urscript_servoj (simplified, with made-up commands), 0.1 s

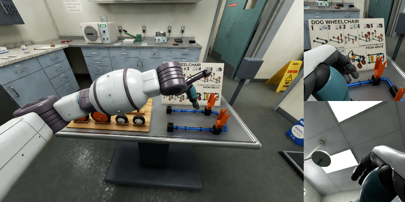R joints 49 27 45 94 141 -72 -54, 599 -557 308, 57 81 13, 0 -16 99, 50, tips 22 23 153, 30 93 155, 6 93 155. L joints 109 25 -71 117 42 -75 98, 707 -175 195, 4 -55 -83, -100 -1 -4, 51, tips 22 -22 153, 34 -94 155, 9 -94 154. Torso joints 291. Base. Head 3 36. Camera 263 5 511, 81 4 -59, 5 -100 0
right: servoj([0.8635, 0.4633, 0.7886, 1.6483, 2.4600, -1.2487, -0.9503])
right: rq_move(147)
right: set_thumb([0.022, 0.023, 0.153])
right: set_index([0.030, 0.093, 0.155])
right: set_middle([0.006, 0.093, 0.155])
left: servoj([1.9108, 0.4427, -1.2388, 2.0370, 0.7364, -1.3148, 1.7185])
left: rq_move(145)
left: set_thumb([0.022, -0.022, 0.153])
left: set_index([0.034, -0.094, 0.155])
left: set_middle([0.009, -0.094, 0.154])
set_torso([0.291])
set_base([0.000, 0.000, 0.0000])
set_head([0.0534, 0.6276])

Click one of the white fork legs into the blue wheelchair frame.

right: servoj([0.8636, 0.4633, 0.7882, 1.6475, 2.4598, -1.2491, -0.9506])
right: rq_move(146)
right: set_index([0.030, 0.094, 0.155])
right: set_middle([0.006, 0.094, 0.155])
left: servoj([1.9037, 0.5534, -1.2018, 2.0707, 0.7990, -1.2605, 1.6678])
left: rq_move(144)
set_base([0.000, 0.000, 0.0001])
set_head([0.0505, 0.6297])
